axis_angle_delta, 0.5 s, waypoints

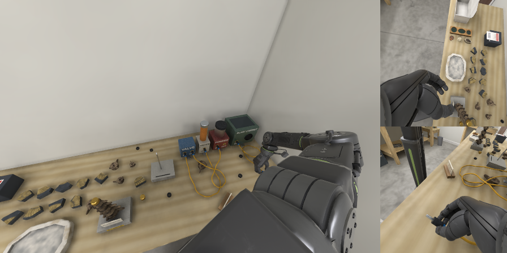R 153 -587 903, -48 -17 -86, 32 88 -35, 9, tips 12 28 104, 20 50 106, 5 50 105, -8 33 50, -18 33 45. L 370 361 1233, 53 -62 -57, 11 -62 78, 30, tips 12 -18 104, 20 -60 105, 5 -61 105, -8 -34 55, -18 -33 50. Base. Head -36 43. Camera 118 -50 1578, 59 -43 -68, -59 -80 0

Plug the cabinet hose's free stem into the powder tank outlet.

right position: 6.2 3.1 6.9; rotation: -0.79 0.44 -0.43 27.3; gripper: 0.0; thumb: 0.2 1.6 -0.6; index: -0.1 -0.9 -0.3; middle: 0.0 -0.5 -0.2; ring: 0.0 0.1 -0.2; little: 0.0 0.2 -0.1
left rotation: -0.80 -0.56 -0.21 0.1; gripper: 3.0; thumb: 0.0 0.1 0.0; middle: 0.0 0.0 0.0; ring: 0.0 0.0 0.0; little: 0.0 0.0 -0.1
